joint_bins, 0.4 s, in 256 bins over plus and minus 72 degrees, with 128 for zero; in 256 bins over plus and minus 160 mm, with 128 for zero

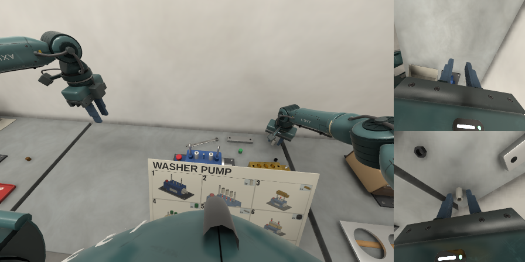R joints 79 22 -123 37 -77 51 48, 643 -320 29, 20 -12 -97, 50 87 -1, 32. L joints 120 62 -122 94 -77 84 -62, 468 372 270, 0 1 -100, 100 0 0, 28. Torso joints 480. Base. Head 6 45. Camera 110 9 591, 70 8 -71, 11 -99 0

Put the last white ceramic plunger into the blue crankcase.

128 128 128 128 128 128 128 23 128 128 128 128 128 128 128 65 128 128 128 128 128 128
